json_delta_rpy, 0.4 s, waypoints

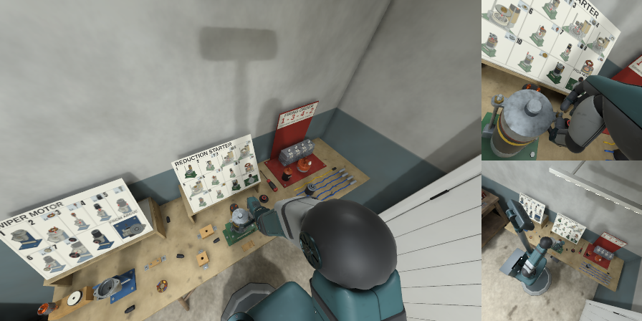R 156 494 219, -9 12 -99, 38 92 7, 7, tips 16 31 106, 18 63 108, 7 43 69. Base. Head 62 50. Camera -24 241 961, 30 57 -77, 88 -47 0

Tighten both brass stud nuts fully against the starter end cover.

{"arm": {"position": {"x": 2.5, "y": -0.7, "z": 1.2}, "rotation": {"roll": -8.5, "pitch": -12.9, "yaw": 20.3}, "grip": 0.08, "thumb": {"thumb_x": 1.6, "thumb_y": -0.1, "thumb_z": 0.9}, "index": {"index_x": 0.1, "index_y": 0.0, "index_z": -0.1}, "middle": {"middle_x": 0.0, "middle_y": 0.3, "middle_z": 4.0}}, "base": {"forward": -0.1, "left": 0.0, "turn_left": 0.0}}
